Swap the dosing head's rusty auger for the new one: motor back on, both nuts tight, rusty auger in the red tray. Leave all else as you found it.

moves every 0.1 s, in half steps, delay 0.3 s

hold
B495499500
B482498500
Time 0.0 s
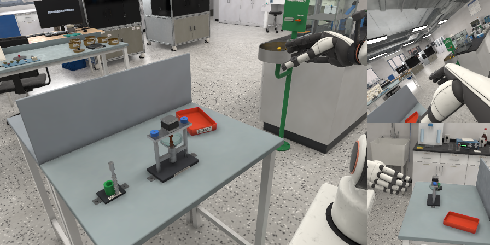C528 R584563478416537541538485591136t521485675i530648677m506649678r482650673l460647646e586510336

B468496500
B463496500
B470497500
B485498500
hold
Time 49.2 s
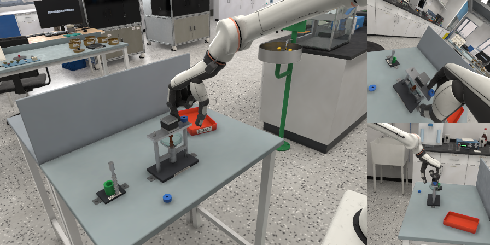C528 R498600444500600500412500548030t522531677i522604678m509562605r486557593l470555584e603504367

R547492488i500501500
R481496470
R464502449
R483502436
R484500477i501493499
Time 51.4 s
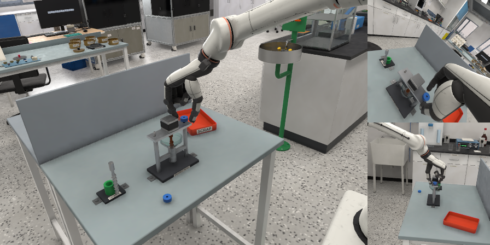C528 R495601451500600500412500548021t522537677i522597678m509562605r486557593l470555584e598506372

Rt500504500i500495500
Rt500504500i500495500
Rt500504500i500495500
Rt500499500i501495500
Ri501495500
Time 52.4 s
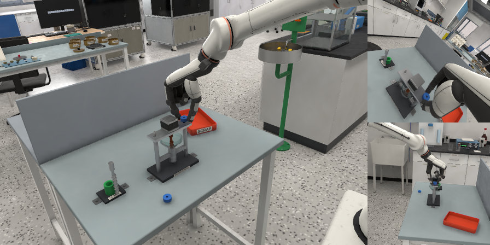C528 R495601451500600500412500548008t521544677i522587678m509562604r486557593l470556584e598506372

Ri503484495m500500496r500500496l501501497
Rm500500496r500501496l500501497
R501494498m500500496r500501496l500500497
R501490498m500500496r500501496l500501497
Rm500500496r499501496l500501497
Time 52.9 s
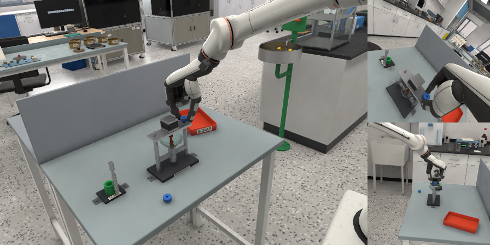C528 R495601451500600500412500548007t521546676i522586678m509562597r486557586l470557578e598506372

Rm500501496
Rt502517495r499502498l500501498
hold
hold
Rm500501499r500502499
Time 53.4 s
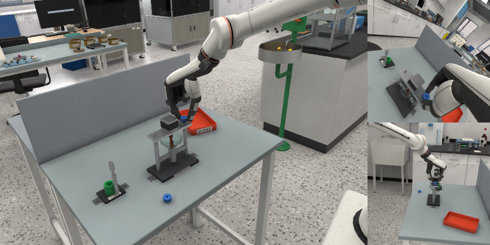C528 R495600451500600500412500548008t521546676i523586678m509563590r486558581l469559573e598506372

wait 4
R503496499t501509498i501492498
R504498501t500501500i500500501
Rt500499500i500501500
R508498503t500499499i500501499
R518500510t500498500i500501499
R531500514t500497500i500502500
R549500507t500492500i499507499m500498506r500498505l501498504
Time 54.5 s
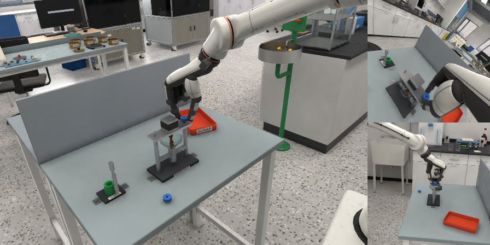C528 R495600451500600500412500548011t521544677i523588679m509564589r486561579l469560572e598506372

R555500494t500488500i499513499m500499506l500498504
R513498480i499513499m500498511r500496506l501497508
R466498468i500506500m500499510r500498507l500499505
R464500449i500500501m500500508r500499506l500500504
R484502441m499500504r500501505l501500502
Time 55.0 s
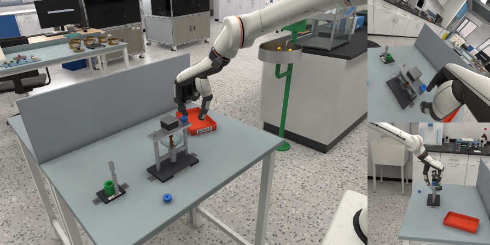C528 R504600453500600500412500548023t521536676i522598678m509563594r486559583l469558575e602505369

R476500496i501492500r500500503l501500502
R465500558i501494499m500500501r500500503l501500502
R516502562i500498500l500500502
R575500522l500499502
R545492487m500500501
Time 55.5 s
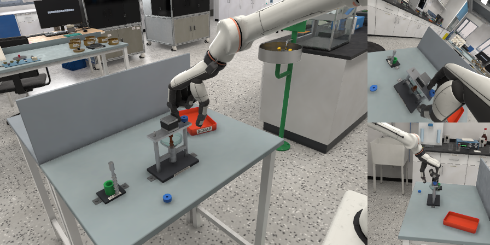C528 R497600445500600501412499548031t521530677i521603678m509561604r486557592l470556582e602505368

R480496469
R464504449l501500500
R485504437i501496499
R483500479i501493499
R468498529i501492499
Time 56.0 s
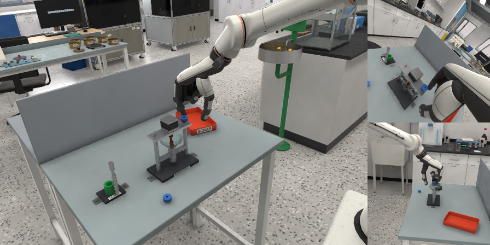C528 R501600451499600500412499548032t521531677i520605679m509562605r486557594l469555585e602505369

R476500546i500499500
R496500534
R505498513
hold
hold
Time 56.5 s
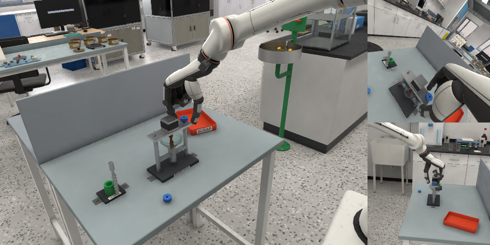C528 R494600449501600500412501547029t521531677i522601678m509562605r486557594l470556584e598505371

hold
R503498499
Rt500503500i500497500
Rt500505500i500495500
R500500500
Rt500504500i500495500
Rt500504500i500495500
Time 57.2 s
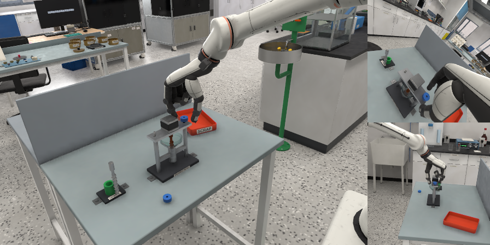C528 R495600451500600500412500547029t521531677i522601678m509562605r486557594l470556584e598506372

Rt500504500i500495500
Rt500504500i500495500
Rt500504500i500495500
Rt500504500i500495500
Rt500504500i500494500
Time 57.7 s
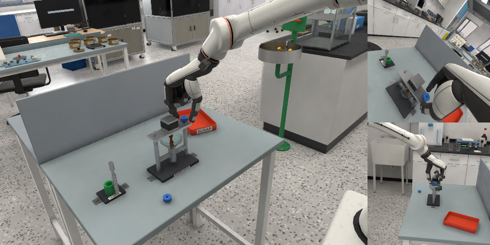C528 R495601451500600500412500548018t522538677i522593678m509562605r486557594l470556584e598506372

Rt499504500i500494500
Rt500502499i500497499
Rt500509498i501491497m500500497r500500497l500500498
Rt501515496i502485495m500499495r500500496l501500496
Rt502517495i503483494m500500495r500500496
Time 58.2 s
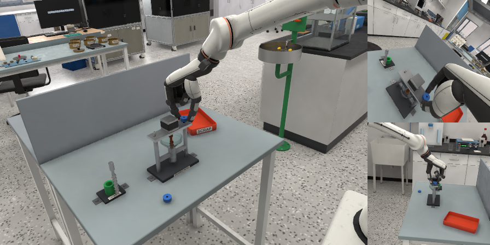C528 R495601451500600500412500548010t521543677i522587679m509562606r486557594l470556584e598506372

Rt502518495i503482494m500500495r500500496l501501496
Rm500500495r500500496l501501496
Rm500500496r500500496
Rm500500496r500501496l500501497
Rm500500496r499501496l500501497
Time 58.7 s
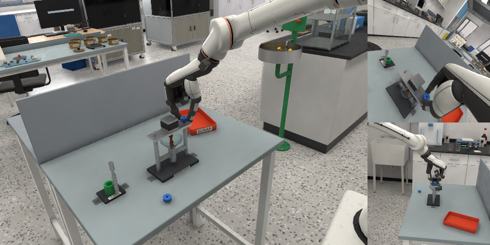C528 R495601451500600500412500547008t521544676i522585678m509562599r486557588l470556579e598506372

Rm500500496r499501496l500501497
Rm500500496l500501497
R503494499m500501497r500502498l500501498
R503490499
Rm500502498r500502499l500501499
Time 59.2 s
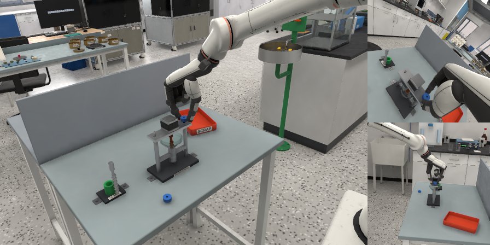C528 R495601451500600500412500547008t521544676i522585678m509562592r486558582l470558574e598506372

hold
Rr499502499
hold
hold
hold
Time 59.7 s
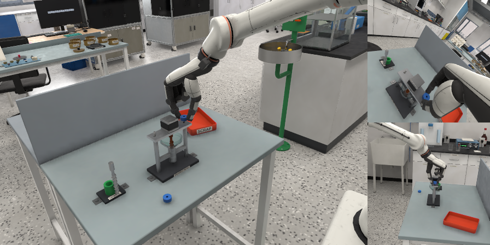C528 R495600451500600500412500547009t522544677i522585678m510564589r486560580l469560572e598506372

R501500498t501515496i502485496
Rt501510497i502490497r500501499
R501500498t500508498i501492498
hold
Rt501508498
hold
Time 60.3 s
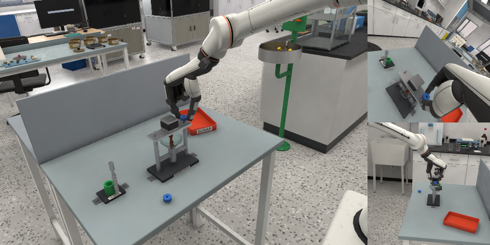C528 R495600451500600500412500548010t522544676i522586678m510564589r486561579l469560572e598506372

R503492499
R503482499
R511472495500506500500
R527470489500518500500
R541476482500530500500t500509498i502490497
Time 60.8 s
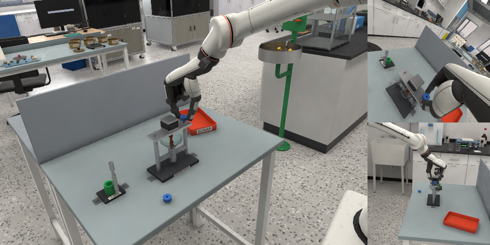C528 R495599451500600500412500548010t522544676i522586678m510564589r486562579l469560572e598506372

R555488477500542500500t500511497i502489496
R563502475501548498500t500513497i502486496
R563508475501548498500t500515496i502485495
R561510474499548497500t501517495i503483495
R557516476499550497500t501518495i503482494
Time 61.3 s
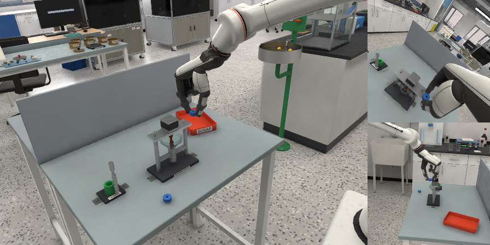C528 R504594447499600500427500569010t522544677i522586678m510564589r486562579l469560572e606504364

R552524480499554497500
R546536483499556497500t501517495
R535544488501554496500
R526556491501556496500
R516562494499556497500
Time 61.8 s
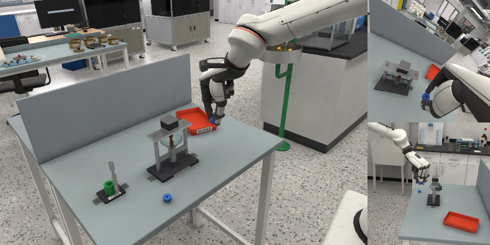C528 R519599441498600499468500595009t522545676i522586678m510564589r486562579l469560572e616503355

R508572496499556497500
R504578498499556497500
R500578500499556497500
R502578501499554497500
R500572500499550497500
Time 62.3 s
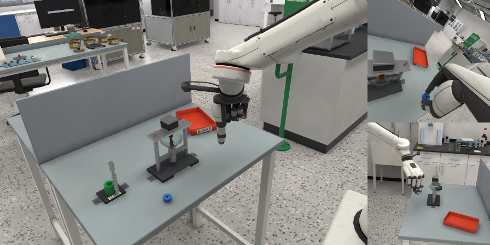C528 R524615439499600500520500598009t522545676i522586678m510564589r486562579l469560572e607504361

R503562499500542500500
R503548499500526500500
R503536499
R503518499
Rt500515496i502484495
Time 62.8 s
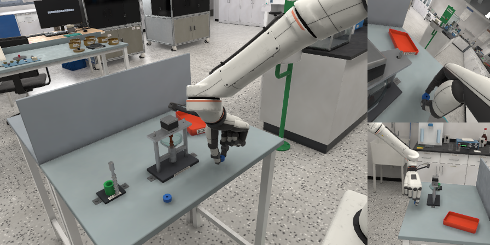C528 R524634439500600500561500579009t522545676i522586678m510564589r486562579l469560572e585509372

Rt500509498i502490497
Rt500507498i502492497
Ri501492498
Rt500508498
hold
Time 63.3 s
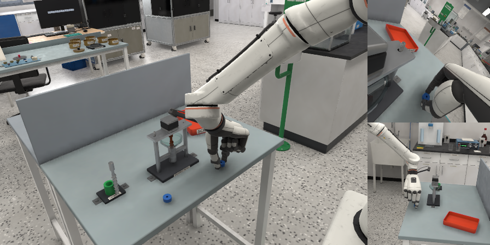C528 R524638439500600500562500578010t522544677i522586678m510564589r486562579l469560572e581511373

R502496501
hold
hold
hold
R500500500
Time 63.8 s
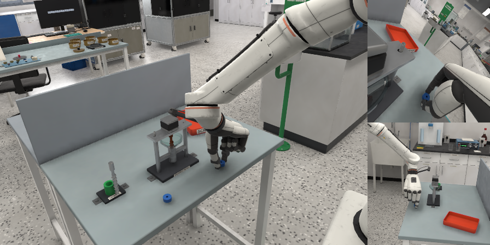C528 R524638439500600500562500579010t522544676i522586678m510564589r486562579l469560572e581511373

R501504498
R503508499
R503508499
R502506501
R503498499t500510498i502489497
hold
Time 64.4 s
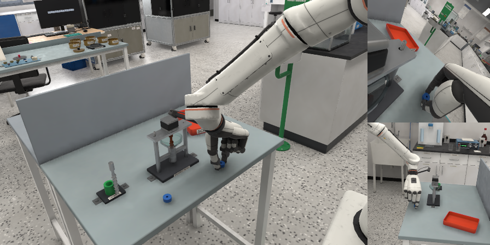C528 R524639439500600500562500579010t522544676i522586678m510564589r486562579l469560572e580511374

hold
hold
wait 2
Rt500509498i501493498m500500501
Rt500496501i500508502m499495511r500500501
Rt499473504i500532504m498505552r500498503l501499502
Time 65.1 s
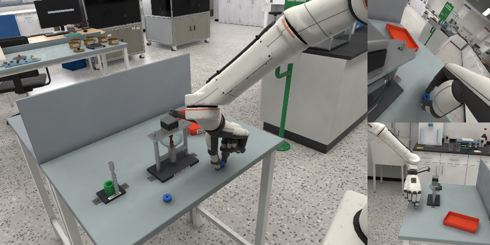C528 R524639439500600500562500579010t522544677i522586678m510564589r486562579l469560572e581511374

Rt498455502i506545502m497546580r500498504l502497504
Rt501454498i510549498m495584569r500498506l501497507
Rt501470495i506525497m500574532r500497511l501496507
Rt501482496i506516496m505540506r500498509l500499508
Rm503514500r500499506
Rt500496499l501500502
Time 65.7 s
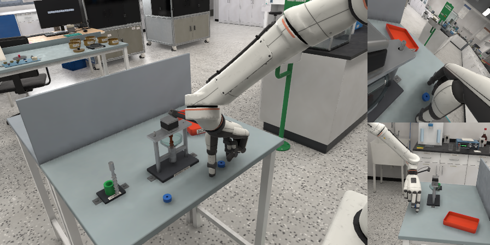C528 R524639439500600500562500579096t520502679i528632681m504607673r486559584l470557576e580511374

Rt500503501i500501500m501501500l501500501
R502486501t500511501i500494500m500494499
R500468500t500511501i500488500m500489499
R501452498t500511500i500488500m500489500
R499444497502502501500t500511500i500489500m500488500
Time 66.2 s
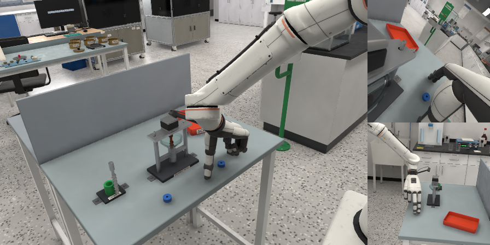C528 R524639439500600500562500579136t521485675i534647678m509649678r486557594l470555584e581511374

R498440496504502505500t500512500i500488500m500488500
R497438493505504506500t500512500i500488500m500488500
R497438491507506507500t500512500i500488500m500488500
R492438490508504510500t500511500i500488500m500488500
R492438490509504511500t500510500i500489500m500488500
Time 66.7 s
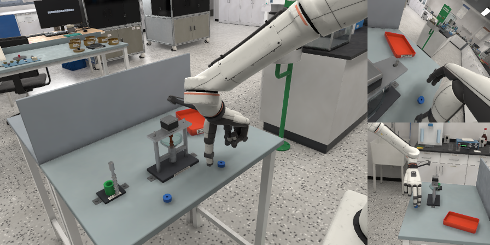C528 R523626439498600502563500578103t522505677i534627678m509630678r486557594l470555584e587508370

R495438489510504510500t500509500i500495500m500490500
R495438489509504508500t500502500i500497500m500495500
R492440490508506510500t500502500i500498500m500497500
R488442492508506510500t500501500
R482442490510504510500t500510499i500494499m500495499r500501497l500501498
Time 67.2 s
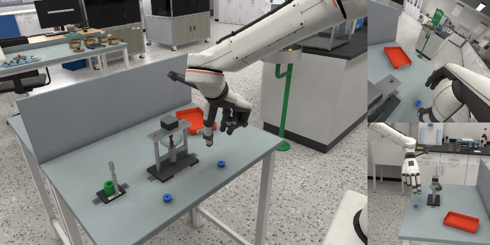C528 R521610437490599510566499575067t522522677i534610678m509611678r486557594l470555584e597505365

R474448492512504511500t500502500i500499500m500499500r499500500l500500501
R465456495511506512500t500499500i500501500m500501500r500500501l500500501
R458466498511506512500
R452476499509506511500
R448486501509504511500
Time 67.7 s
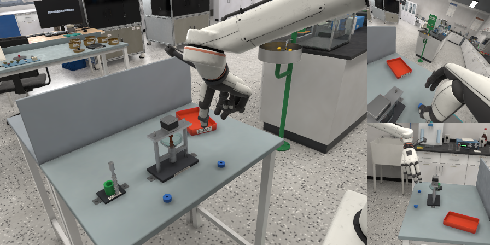C528 R516593434481596521569498572055t522529676i533605678m509606677r486557592l470556583e602504362

R446496502509504511500
R446500502509504511500
R446502505508504510500
R451502505508502510500
R457502502506502509500
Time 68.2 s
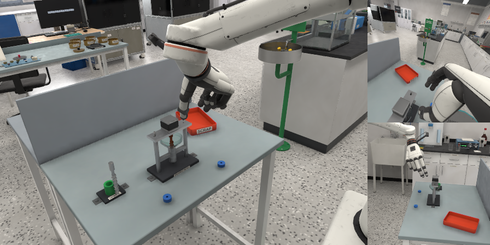C528 R502588435473591531573499568061t521525677i534608678m509608678r486557594l470555585e595505363

R473500501505502506500
R490500500
hold
hold
hold
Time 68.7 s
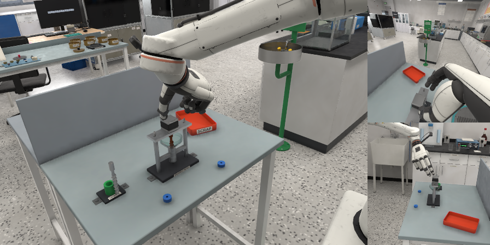C528 R489588436468587538576500565061t521525677i534608678m509608678r486557594l470555585e585508364

R502500501t500501500
R498510506t500505500i500495500m500496500
R492524512
R490532515t500504500i500495500m500496500
R489534517t500504500i500496500m500496500
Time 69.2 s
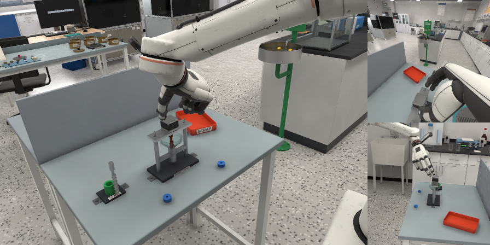C528 R489589436467587538576500565061t521526677i534607678m509608678r486557594l470555585e584508364

R490532515i500496500m500496500
R493528514t500504500i500496500m500496500
R497516508t500504500i500496500m500496500
Rt500504500i500496500m500496500
Rt500499500i500496500m500496500
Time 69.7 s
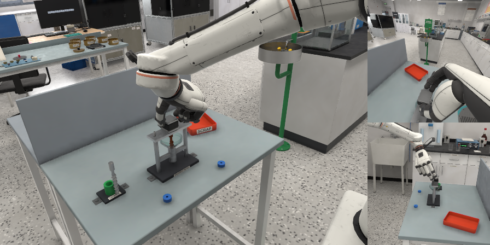C528 R485598440468587538576500565046t522532677i533599678m509601678r486557594l470555585e579511366

Ri500501500m500496500
Ri500501500m500496500
Rt500501500i500499500m500501500
Rt501513498i499493499m500496498r500500498l501500498
Rt502524494i499488497m500490496r500500496l501500496
Rt502531491i498485496m500486495r500500496
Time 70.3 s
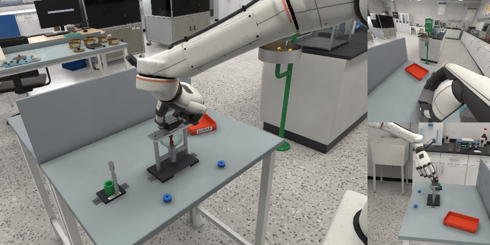C528 R485599441467587538576500565041t522533677i534597678m509595678r486557594l470555585e578511367

Rr500500496l501501496
Ri498484496m499485495r500500496l501501496
Rr500500496
Rr500501496l500501497
Rt502530491r500501496l500501497
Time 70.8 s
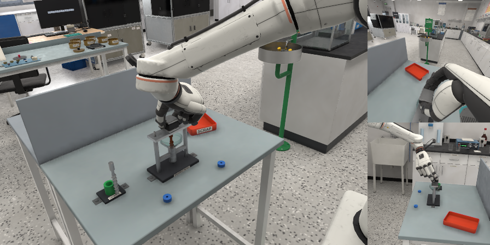C528 R485599441467587538576500565036t522537676i533594678m509594677r486557589l470556580e577511367

R503494499
R503490499r499501496l500501497
R503482499
R504476501
R504470501r500502499l500501499
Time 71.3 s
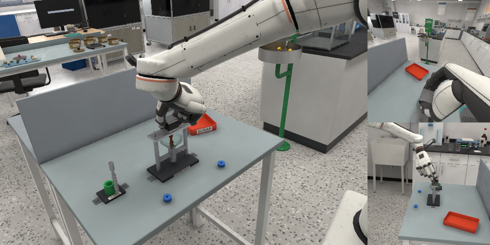C528 R485599441467587538576500565036t522537676i533593678m509594677r486558583l470558575e577511367

R503462499
R508456491
R523452477t503530491r499502499
R543462454
R563484432
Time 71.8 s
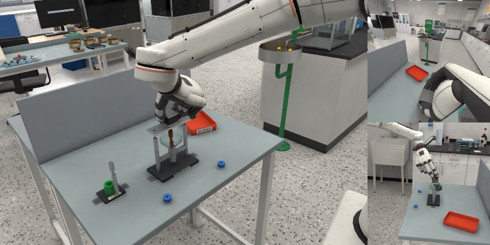C528 R485593441467587538576500565036t521537676i533593678m509594678r486560580l469559572e579510366

R571518425
R563554432
R543584454498500499500
R523604477
R509612494
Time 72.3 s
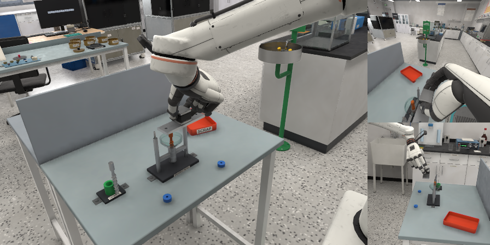C528 R496587427467586538575500566036t521537676i533593678m509594678r485561579l469559572e593505361

R503612499
R503604499
R504590501
R504568501
R504546501
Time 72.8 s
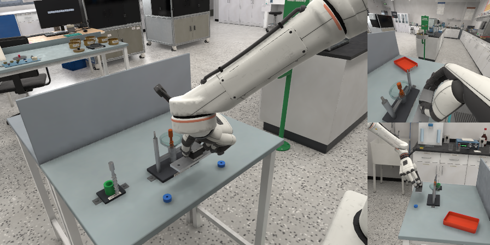C528 R502615421467586538575500566036t521537676i533593678m509594678r485561579l469559572e587507361

R503526499
hold
hold
hold
hold
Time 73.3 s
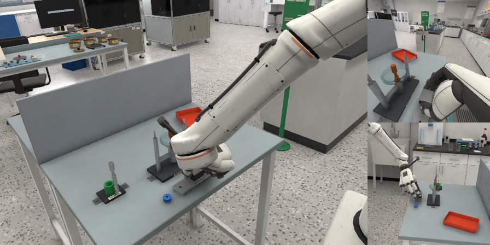C528 R502633421467586538575500566036t521537676i533593678m509594678r485561579l469559572e577511362

hold
R503502499
R503506499
R502506501
R502506501
R503508499
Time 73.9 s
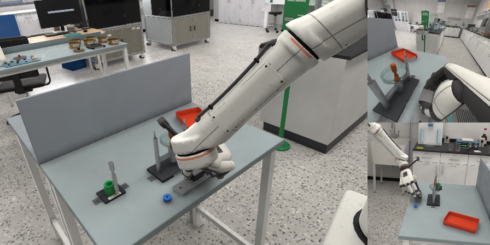C528 R502633421467587538575500566036t521537676i533593678m509594678r485561579l469559572e577511362

R503498499
hold
hold
hold
hold
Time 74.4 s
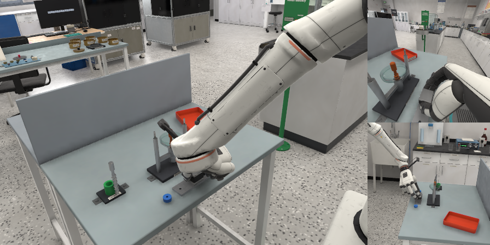C528 R502634421467587538575500566036t522537676i534593678m509594677r485561579l469559572e576511362

hold
Rt502521495i499489497m500490497
Rt501506499i500497499m500497499
R503496502t500499500i500501500m500501500
Rt500499500i500501500m500501500
Rt500499500i500502500m500502500
Rt500499500i500502500m500502500
Rt500497500i500504500m500504500
hold
Rt500499500i500503500r500498503l501498503
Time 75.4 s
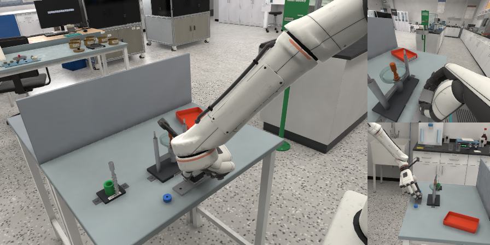C528 R502634421467587538575500566041t521534677i534596678m509596678r485561579l469559572e577511362

Rm500501500r501496505l500498505
Rt500501500r501497509l500497508
Rr500499508l501498506
R503498499r500500506l501500504
R503496499l501500502
